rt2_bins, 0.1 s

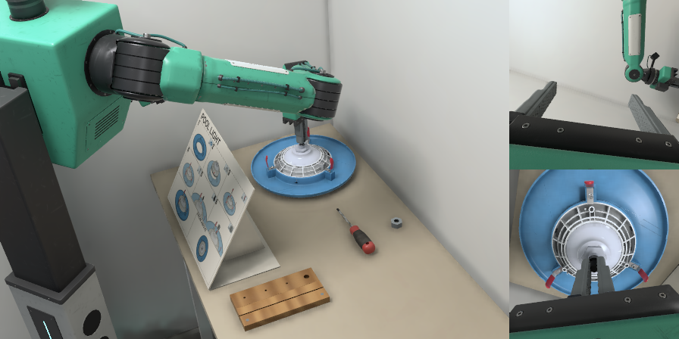R 627 -311 113, -1 0 -100, -99 14 1, 10. L 412 -59 407, 57 -78 27, 14 -23 -96, 110. Base. Camera -864 -1083 1202, 69 44 -58, 47 -88 -10

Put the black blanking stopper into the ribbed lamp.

0 128 128 126 128 128 128 255 128 128 128 128 128 128 0 128 128 128
